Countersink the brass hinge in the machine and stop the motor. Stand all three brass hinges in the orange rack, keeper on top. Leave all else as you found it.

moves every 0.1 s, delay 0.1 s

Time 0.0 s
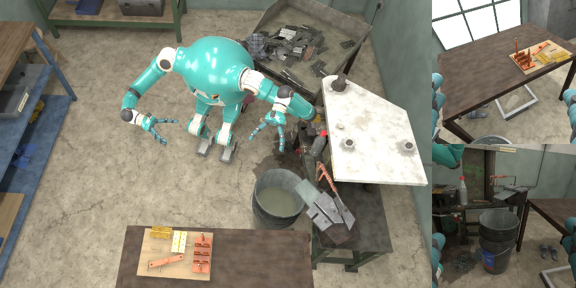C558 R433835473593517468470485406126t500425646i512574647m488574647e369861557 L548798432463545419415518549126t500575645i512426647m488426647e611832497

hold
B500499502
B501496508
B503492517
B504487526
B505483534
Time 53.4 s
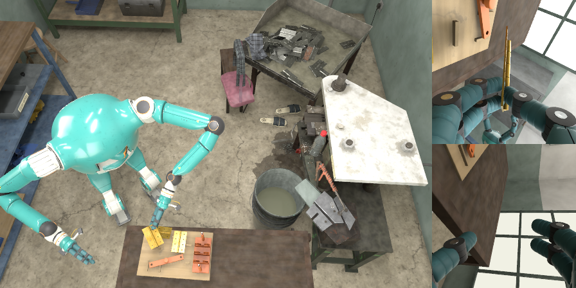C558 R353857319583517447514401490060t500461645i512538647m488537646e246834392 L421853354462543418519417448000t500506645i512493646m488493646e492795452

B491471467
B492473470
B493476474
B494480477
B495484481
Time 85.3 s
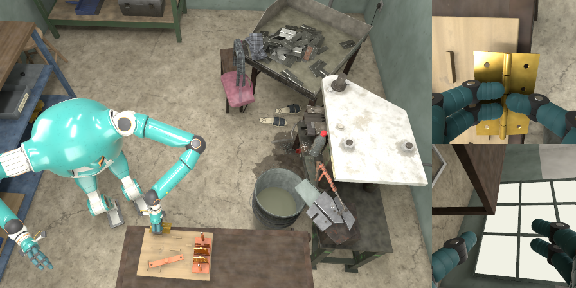C558 R311857314574517434512401488060t500461645i512538647m488537646e215834404 L425881364499597474504526596001t500511630i512492631m488492631e470808436

L504489494496490507500t500488491m500510494e503493508
L505485492494486509500e504493512
L506481491493483512500t500487490i500510494
L508475488491479516500
L511471485490475520500t500486489i500511493m500511493
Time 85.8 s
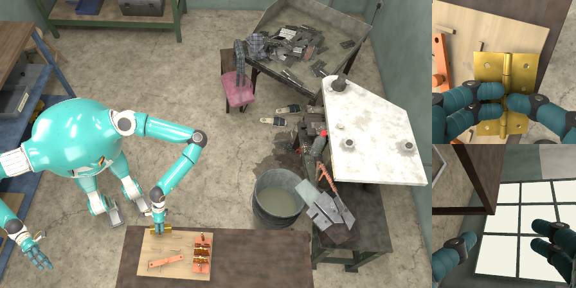C558 R311857314574517434512401488060t500461645i512538647m488537646e215834404 L427873359491592463476534591001t500511630i512492631m488492631e472805441

L515466482488473524500
L519463480485471528500
L525463479483471531500t500485488m500512492e502487529
L531466479481473531500e501489528
L539473480479477529500t500484487i500512492
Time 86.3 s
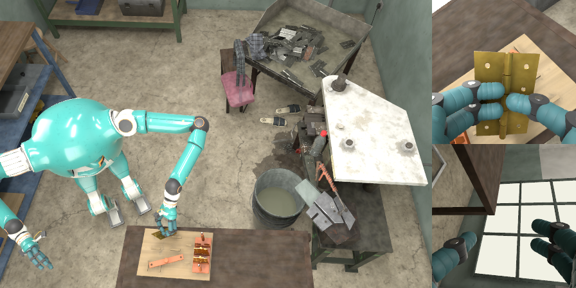C558 R311856314574517434512401488060t500461645i512538647m488537646e215834404 L438853348477569431419526553001t500511630i512492631m488492631e474799455

L541481484479482525500
L533489490483488517500t500483487i500513492m500514492
L521496495489493508500e498510507
L517499497492495504500e495530511
L518499499493496505500e492541515
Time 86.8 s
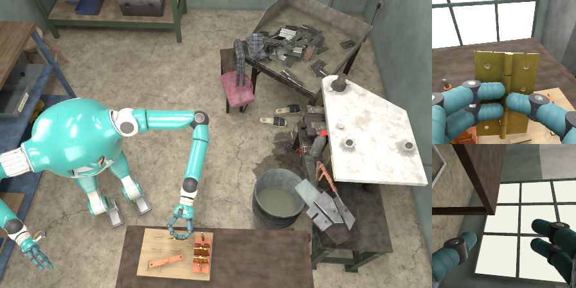C558 R311857314574517434512401488060t500461645i512538647m488537646e215834404 L454845341480538410403507525001t500511631i512493631m488492631e474800464

L518500500493496505500
L518500499492496504500
L526501500489495504500
L534505503486494505500t500482486m500514491
L533506506487494504500
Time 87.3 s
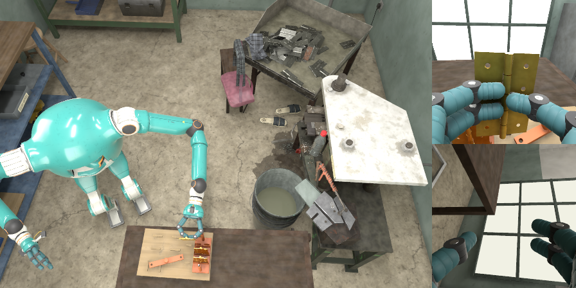C558 R311857314574517434512401488060t500461645i512538647m488537646e215834404 L467845341484520403401501516001t500511631i512493631m488492631e466826470

L526506506489496502500
L520504505491497501500
L515504505493498500500
L508502503496498500500
hold
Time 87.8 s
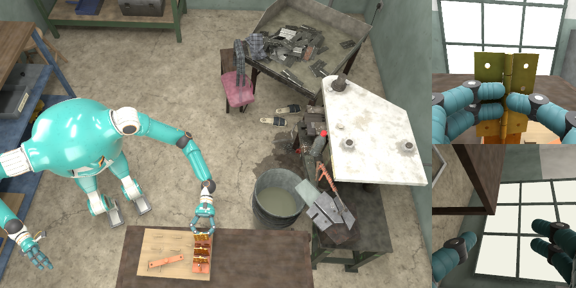C558 R311857314574517434512401488060t500461645i512538647m488537646e215834404 L479848344490502401401500510001t500511631i512493631m488492631e451849468

hold
L498511499500501500500
L498523499
L498527498500501500500
L497525498500501499500
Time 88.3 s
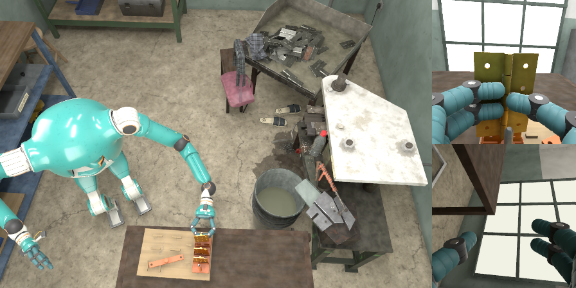C558 R311857314574517434512401488060t500461645i512538647m488537646e215834404 L478854344489502401401500511001t500511631i512492631m488492631e447853466

L497523499500501499500
L498521500501501500500
L499512500
hold
L500500500t500482484m500513491
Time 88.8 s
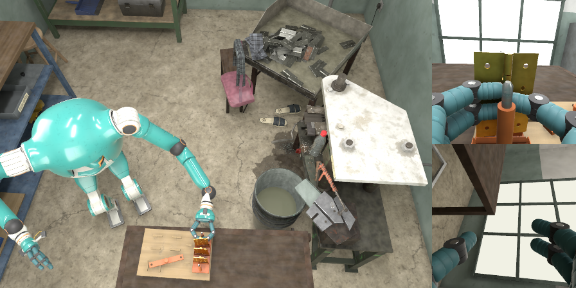C558 R311857314574517434512401488060t500461645i512538647m488537646e215834404 L477864343488502401401500512001t500511631i512492631m488492631e442858463

hold
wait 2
L501501499500504500500
L501503499500507500500
L502503499500508500500
L502504500500508500500
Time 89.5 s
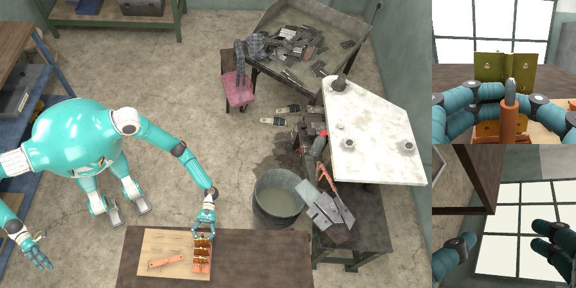C558 R311857314574517434512401488060t500461645i512538647m488537646e215834404 L477865343481502402402500519001t500511631i512492631m488492631e443857460

L501506500500505500500
L500511500
L499513500
L499514499
L500514499
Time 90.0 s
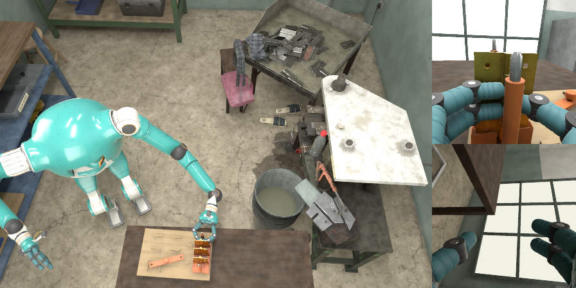C558 R311857314574517434512401488060t500461645i512538647m488537646e215834404 L478870343475502403403500525001t500511631i512492631m488492631e444856456

L500513499
L499507499
hold
Lm500512493
hold
Lt500486489i500510495m500510495
L499503500t500495496i500504498m500503498
Lt500501500i500499500m500499500
Lt500502500i500498500m500498500
